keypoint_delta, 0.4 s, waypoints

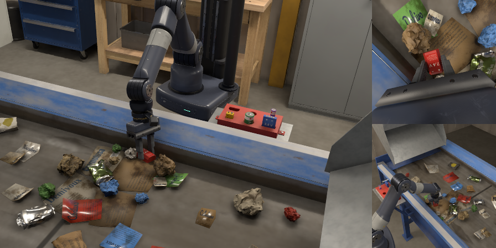R -92 854 1138, 11 96 -24, -68 -10 -73, 37. Camera 914, 3 54 84, 100 -5 0

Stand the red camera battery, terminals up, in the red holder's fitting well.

R477505477480497467488490488
